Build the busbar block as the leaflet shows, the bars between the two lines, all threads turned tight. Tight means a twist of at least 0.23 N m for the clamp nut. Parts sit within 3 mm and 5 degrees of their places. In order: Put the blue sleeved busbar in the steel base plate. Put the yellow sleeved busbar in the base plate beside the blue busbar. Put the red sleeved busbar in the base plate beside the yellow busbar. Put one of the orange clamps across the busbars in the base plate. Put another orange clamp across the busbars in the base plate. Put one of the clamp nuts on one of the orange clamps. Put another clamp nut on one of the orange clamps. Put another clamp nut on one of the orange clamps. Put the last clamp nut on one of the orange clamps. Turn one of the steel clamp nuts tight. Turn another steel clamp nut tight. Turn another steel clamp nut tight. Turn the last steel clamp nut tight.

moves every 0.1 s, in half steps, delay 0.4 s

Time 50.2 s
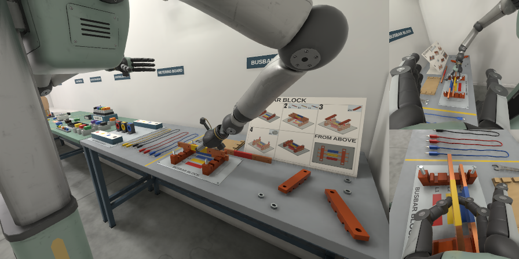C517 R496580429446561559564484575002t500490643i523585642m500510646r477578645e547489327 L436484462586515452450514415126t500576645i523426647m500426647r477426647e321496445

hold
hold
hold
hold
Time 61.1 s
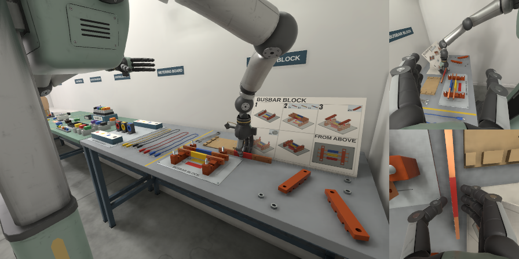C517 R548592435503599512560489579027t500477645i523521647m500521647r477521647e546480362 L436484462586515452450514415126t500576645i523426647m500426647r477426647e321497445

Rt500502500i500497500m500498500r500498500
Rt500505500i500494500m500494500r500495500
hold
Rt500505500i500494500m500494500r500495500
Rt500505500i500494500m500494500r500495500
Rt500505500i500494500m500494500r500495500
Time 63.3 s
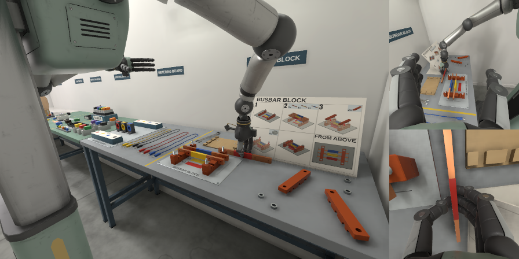C517 R548592435503599512560489579003t500489644i523510646m500510646r477510646e546480362 L436484462586515452450514415126t500576645i523426647m500426647r477426647e322497445

R449402486500502498500
R423408482
R402422479500502500500
R391446475500504500500
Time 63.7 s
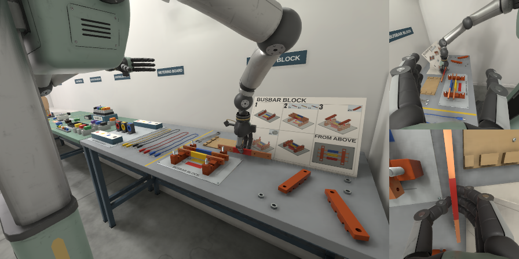C517 R545582434503599513560488579003t500489644i523510647m500510646r477510646e549475359 L436484462586515452450514415126t500576645i523426647m500426647r477426647e321496445

R385464475
R378482472499502502500e484514535
R376498474499504502500e479508550
R380522474500504500500e471512560
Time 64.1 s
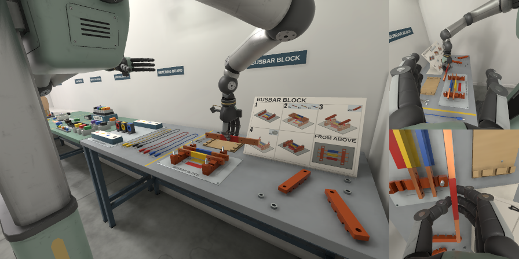C517 R526566430504599513562487578003t500489644i523510647m500510646r477510646e552471357 L436484462586515452450514415126t500576645i523426647m500426647r477426647e321496445

R397540476e463530552
R425556481e464544531
R456560488500502502500e471550507
R484544492e484538494
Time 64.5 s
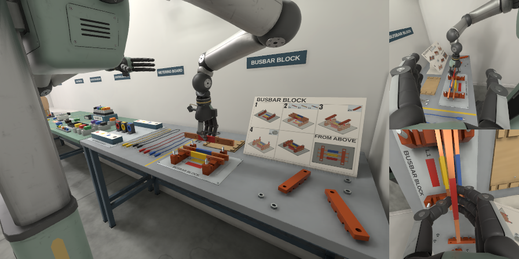C517 R500566424504599513563487576003t500489644i523510647m500510646r477510646e547474367 L436484462586515452450514415126t500576645i523426647m500426647r477426647e322496445

R497520495
hold
hold
R500496498
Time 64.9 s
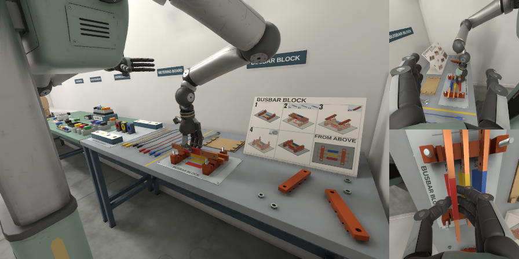C517 R488578422504599512564488576003t500489644i523510647m500510646r477510646e541484370 L435484462586515452450514415126t500576645i523426647m500426647r477426647e322497445

hold
hold
hold
R501498496500498500500
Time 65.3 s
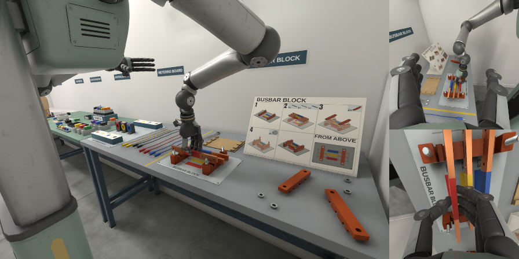C517 R488579422504599513564488576003t500489644i523510647m500510646r477510646e541484370 L435484462586515452450514415126t500576645i523426647m500426647r477426647e322497445

R501502496500496500500
R501506498500496500500
R503506497500494500500
R503506497500494500500
R503506497t500536473i500476487r500476487
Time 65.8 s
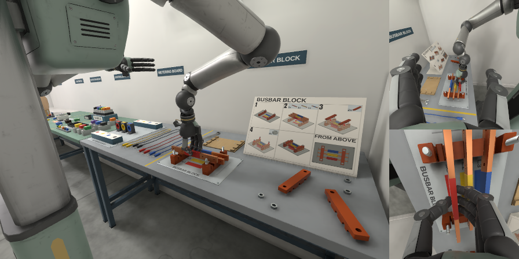C517 R488580422504599512563488577003t500489644i523510647m500510646r477510646e541484369 L436484462586515452450514415126t500576645i523426647m500426647r477426647e322497445

R501506498
R500506498
R498506499
R500508498
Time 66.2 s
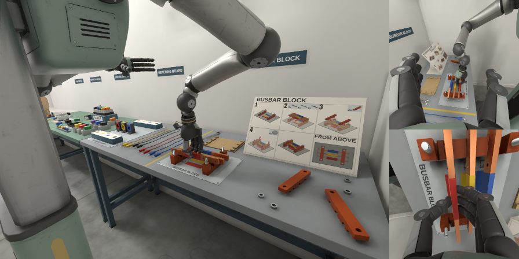C517 R489583422503599512561488579003t500489644i523510647m500510646r477510646e541485369 L436484462586515452450514415126t500576645i523426647m500426647r477426647e322497445

R499508496
R501506496
R499506496
R499506496
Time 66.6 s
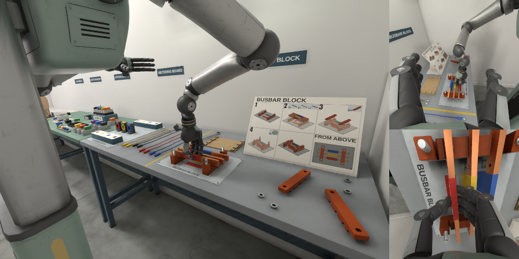C517 R489585422503599512561488579003t500489644i523510647m500510646r477510646e540486369 L435484462586515452450514415126t500576645i523426647m500426647r477426647e322497445

hold
R500496498500500500500
hold
hold
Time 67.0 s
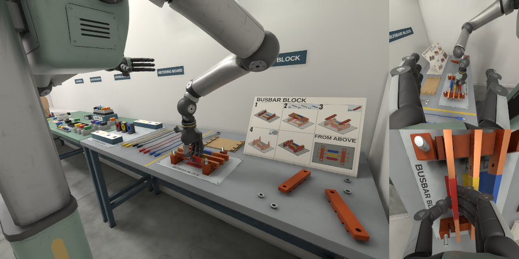C517 R489586422503599513561488579003t500489644i523510646m500510646r477510646e540487368 L435484462586515452450514415126t500576645i523426647m500426647r477426647e322497445

hold
hold
hold
R501500498t500533477i500478489m500479490r500478488
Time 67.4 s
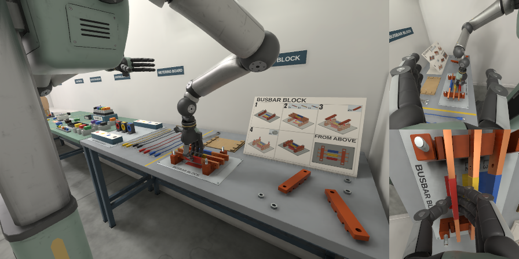C517 R489586422503599513561488579003t500489644i523510646m500510646r477510646e540487368 L436484462586515452450514415126t500576645i523426647m500426647r477426647e322497445

Rt500516492i500490496m500490496r500490496
Rt500499500i500500501m500500501r500500501
Ri500501500m500501500r500501500
R501500496i500501500m500501500
Rt500500499i500501499m500501499r500501499
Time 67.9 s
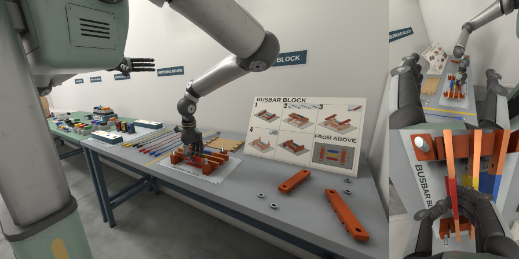C517 R489586422503599513561488579003t500489644i523510647m500510646r477510646e540487368 L435484462586515452450514415126t500576645i523426647m500426647r477426647e322497445

Rt500499499i500502499m500502499r500502499
Rt500498500i500503500m500503500r500503500
Rt500498500i500503500m500503500r500503500
R500498498i500502500m500502500r500502500
Ri500502500m500502500r500502500
Rr500501500
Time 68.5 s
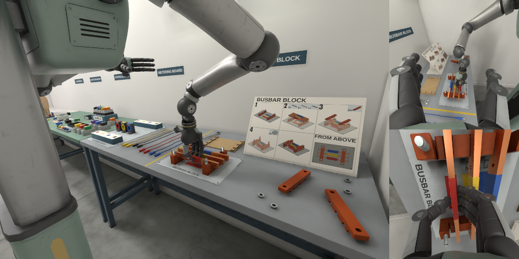C517 R489586422503599513561488579012t500485644i523514647m500515646r477515646e540487368 L435484462586515452450514415126t500576645i523426647m500426647r477426647e322497445

hold
Ri500501500
hold
R500494498
R500488498
R500470498500492498500t500499501
R501448498500482498500
R500442498497464497500
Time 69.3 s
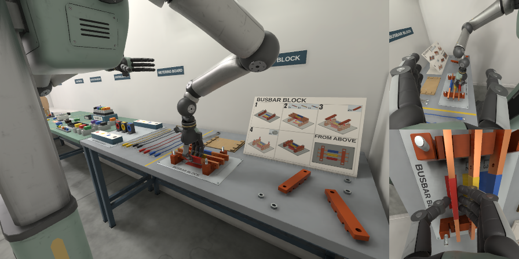C517 R489586422503599513561488579014t500484644i523516647m500516646r477515646e540487368 L435484462586515452450514415126t500576645i523426647m500426647r477426647e322497445

R501450496496444493500t500499500
R499468496498440492500t500499500e506468517
R501486498498450492500e505476513
R500494498499470496500
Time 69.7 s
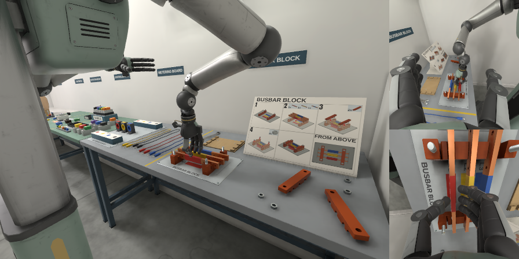C517 R489577422503599512548488587015t500483645i523516647m500516646r477515646e542482370 L435484462586514452450514415126t500576645i523426647m500426647r477426647e322497445

R500498498500488498500
R500498498500498500500
hold
hold
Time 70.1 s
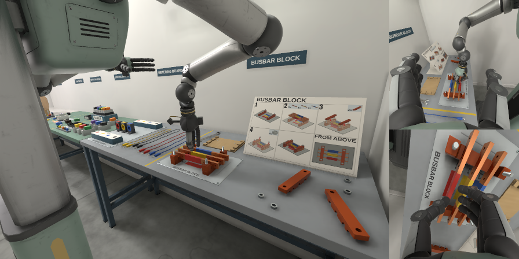C517 R489573422503599512514487598015t500482645i523516647m500516646r477515646e543477372 L435484462586514452450514415126t500576645i523426647m500426647r477426647e322496445

Rt500495502i500507502m500505502r500508503
Rt500479506i500531505m500521505r500532505
Rt500459505i500558499m500541504r500559499
Rt500451500i500569488m500550499r500569488
Rt500460496i500553484m500541495r500553484
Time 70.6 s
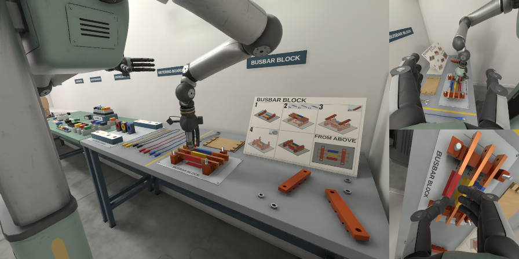C517 R489572422503599512513487598016t500482645i523516647m500516646r477515646e543477372 L435484462586515452450514415126t500576645i523426647m500426647r477426647e322496445

Rt500472494
Ri500513491r500514491
Ri500510492r500510492
R501498496t500497499i500509492m500500499r500509493
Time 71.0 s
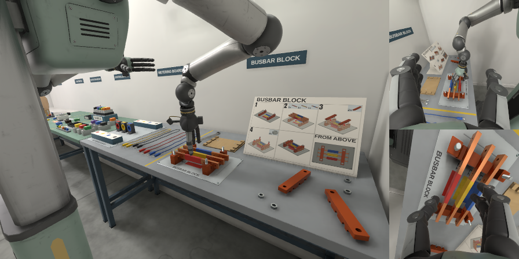C517 R489572422503599512513487598095t500445650i523576646m500558651r477576646e543477372 L435484462586515452450514415126t500576645i523426647m500426647r477426647e322496445

R515490486500494500500t500502499m500496500
R535478473500486502500t500507499i500504497m500492500
R558476457499478504500t500510499m500490500
R573480443497472505500t500510499m500489500
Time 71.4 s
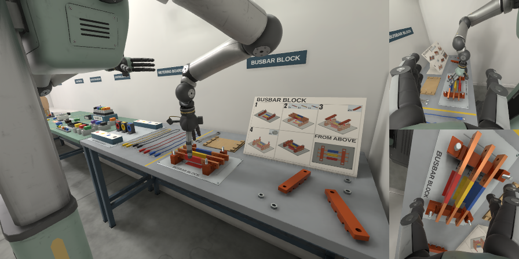C517 R489572422503599512513487598126t500425646i523599632m500573646r477599633e543477372 L435484462586515452450514415126t500576645i523426647m500426647r477426647e322496445

R583486435497468505500t500509500m500489500
R587490434497466503500t500508500m500489500e536458401
R587492434497466503500t500507500m500489500
R589494433495464503500t500506500m500488500
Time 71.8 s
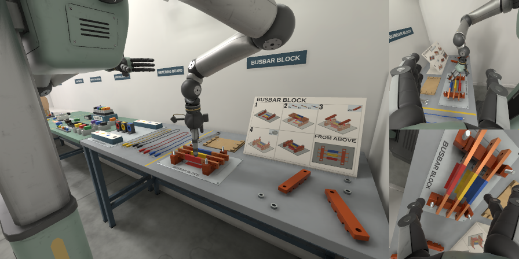C517 R498569415500599512501488599113t500433645i523603628m500564647r477602629e551472358 L435484462586514452450514415126t500576645i523426647m500426647r477426647e322497445

R590496431495464503500t500507500m500488500
R589498433495464503500t500507500m500488500
R587500434495466503500t500508500m500488500
R587500434495466503500t500509500m500488500e498476449
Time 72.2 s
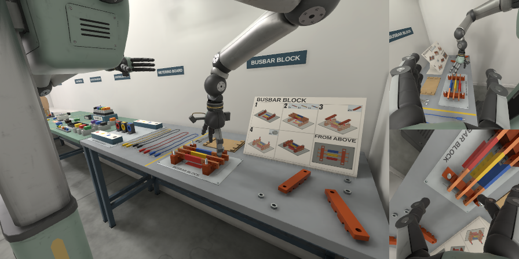C517 R516567401495599508476490597092t500442645i523603629m500551647r477603629e557464336 L436484462586515452450514415126t500576645i523426647m500426647r477426647e322497445

R589502433494464501500t500509500m500488500e498476457
R585504436496464501500t500509500m500494500e497484470
R587506434494464501500t500509500m500495500
R586506432494464499500t500509500m500496500
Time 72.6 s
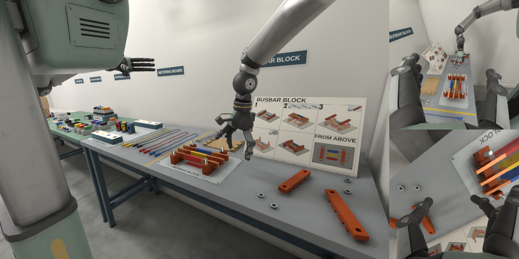C517 R538567385490599502449493586068t500450645i523603629m500536647r477603629e557458321 L436484462586515452450514415126t500576645i523426647m500426647r477426647e322496445

R587508434494464499500t500510500
R585510434494466499500t500511500
R585514436493466498500t500502499m500496499
R583516437493466498500t500513496i500498502m500479493r500497502
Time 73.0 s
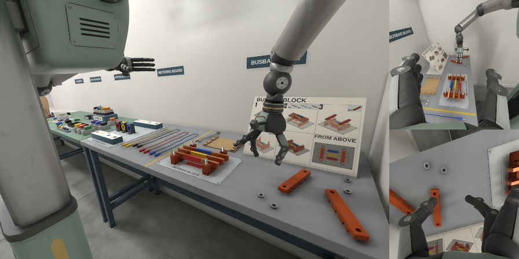C517 R555568373488599496430495571053t500458645i523603629m500529647r477603629e556455314 L436484462586515452450514415126t500576645i523426647m500426647r477426647e322496445

R579520437495466497500t500503499i500499500m500501500r500500499e506502515
R574526441496468499500t500505500m500504501r500501499
R562532452495474497500i500501499
R545538464497480497500
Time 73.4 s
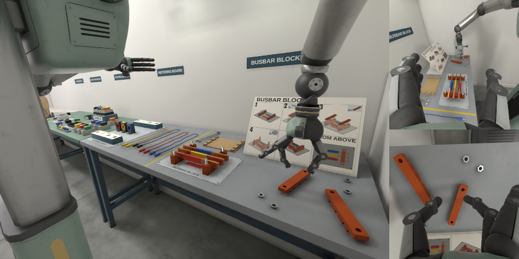C517 R577571357491599488412498548036t500468645i523603629m500522645r477602630e556455313 L436484462586515452450514415126t500576645i523426647m500426647r477426647e322496445

R524532480500488498500i500502498
R508520492i500504496
R500510498
Ri500504496
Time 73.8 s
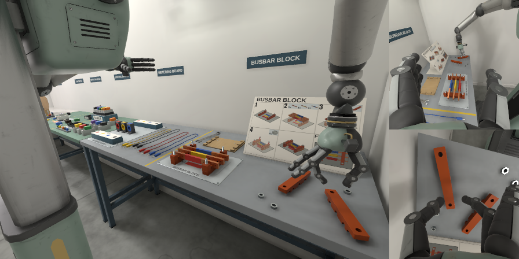C517 R590577347494598484405500532035t500472644i523599632m500525646r477603628e557458317 L436484462586515452450514415126t500576645i523426647m500426647r477426647e322497446

hold
hold
hold
R498498500
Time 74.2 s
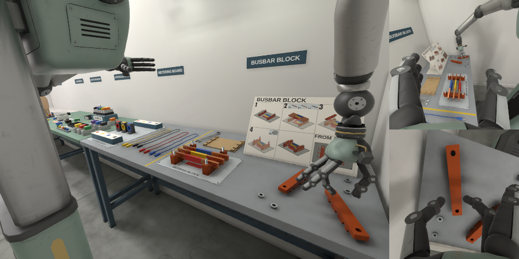C517 R592582345495598483404500528035t500472645i523599632m500525646r477603629e557460319 L436484462586515452450514415126t500576645i523426647m500426647r477426647e322497446

hold
R496498501
R496498501
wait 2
R496512499t500498500m500503500
R494526499
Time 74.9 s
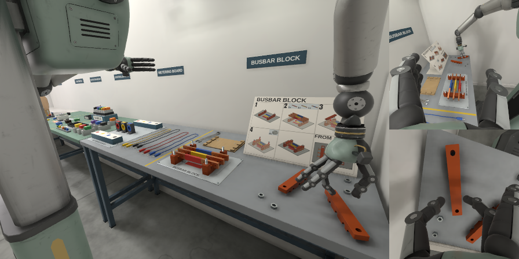C517 R592582345495599483404500528035t500472645i523599632m500525646r477603629e557460319 L436484462586515452450514415126t500576645i523426647m500426647r477426647e322497446

R494534501m500502500
R497534503
R496530499
R498522499
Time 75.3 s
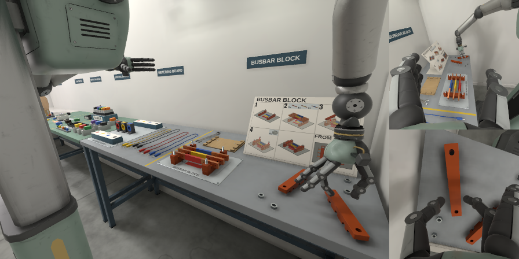C517 R591585345495598483404500528038t500472645i523599632m500527646r477603629e557461320 L436484462586515452450514415126t500576645i523426647m500426647r477426647e322497446

R498512499
hold
hold
hold
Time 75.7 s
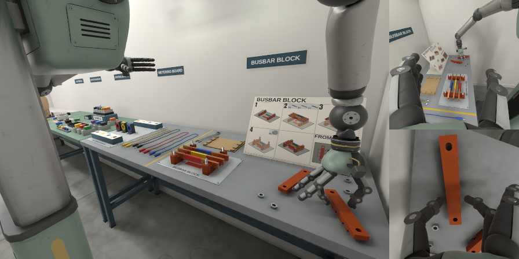C517 R591592346495598483404500528039t500471645i523599632m500528646r477603629e556465324 L436484462586515452450514415126t500576645i523426647m500426647r477426647e322497446

Rt500501500i500504497m500499500
Rt500505500m500495500
Rt500508500m500492500
Rt500508500
Rt500511497i500499501m500484495r500497503
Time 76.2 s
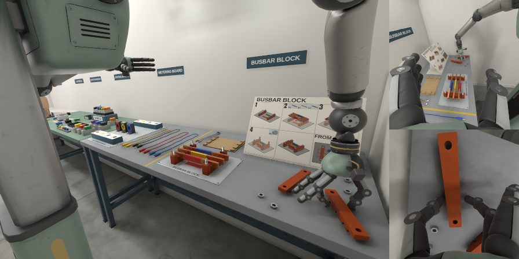C517 R591592346495599483404500528039t500471645i523599632m500528646r477603629e556466324 L436484462586515452450514415126t500576645i523426647m500426647r477426647e322497446

Rt500524490i500496504m500465482r500494505
Rt500536479i500494505m500450463r500494505
Rt500539476i500493505m500448459r500494505
Rt500539475i500494505m500448458r500494505
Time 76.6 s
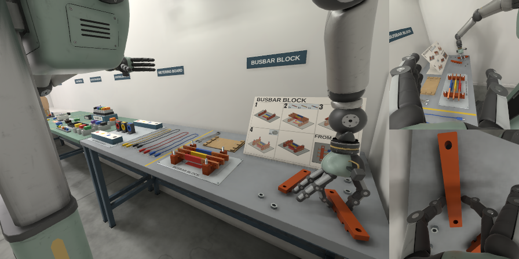C517 R591592346495599483404500528024t500478644i523602630m500520646r477602629e556466324 L436484462586515452450514415126t500576645i523426647m500426647r477426647e322497446

Rt500538476i500494505r500494505
Ri500493504m500447458r500493505
Ri500494504
hold
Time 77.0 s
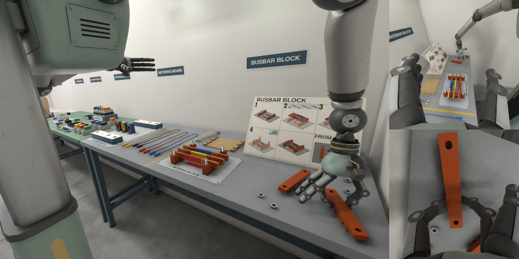C517 R591592346495599483404500528020t500480643i523595635m500519645r477595635e556466324 L436484462586515452450514415126t500576645i523426647m500426647r477426647e322497446

Ri500493504r500497502
R498492500i500494504r500496502
R494472501
R485450508i500497502
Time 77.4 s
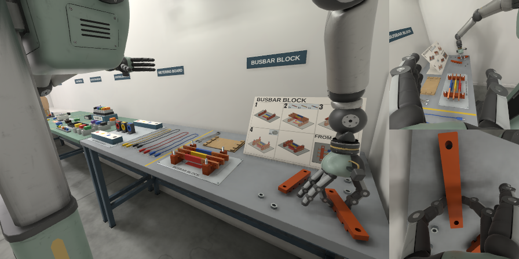C517 R591592346495599483404500528020t500481643i523589640m500519645r477589640e556466324 L436484462586515452450514415126t500576645i523426647m500426647r477426647e322497446

R462436520498502500500i500499500r500496502
R436428534498506500500i500501499r500495502
R417432547500508500500e500466475
R405444556500508500500i500498500r500496502e503476495
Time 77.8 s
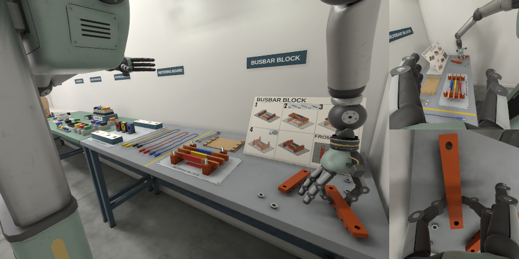C517 R590587346495599484404500528020t500481643i523583643m500519645r477585642e557462320 L436484462586515452450514415126t500576645i523426647m500426647r477426647e322497446

R400460563500508500500
R397468566500508502500
R398474570499508502500t500537477i500496502r500498501
R400478570498508500500
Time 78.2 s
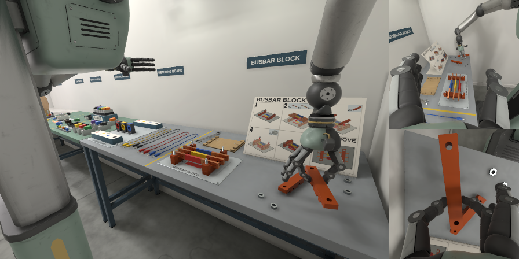C517 R573573356495599484406501533020t500481643i523583643m500519645r477580644e557455315 L436484462586515452450514415126t500576645i523426647m500426647r477426647e322497445

R399482574500510500500e507508570
R401486576500510502500
R404488579500510502500
R402492581500510502500e495516596
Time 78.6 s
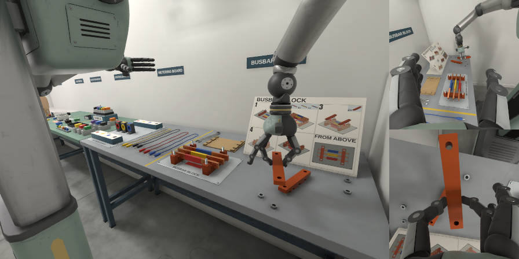C517 R551568371494598483408501539020t500481643i523579645m500519645r477578645e558456322 L436484462586515452450514415126t500576645i523426647m500426647r477426647e322497446

R405494583500508502500e488504612
R408494586500508502500e481502616
R414496585500510500500e473510608
R410500588500510500500e462502616
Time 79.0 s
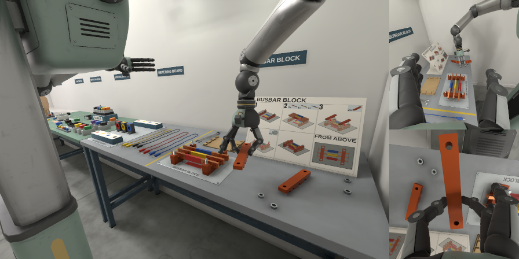C517 R530565388493598484411501546020t500481643i523577645m500519645r477578645e558459340 L436484462586515452450514415126t500576645i523426647m500426647r477426647e322496445

R413502591500510502500e454502614
R418504594500510502500e445510606
R422506593500510500500e439518595
R422508595502508500500e430520593
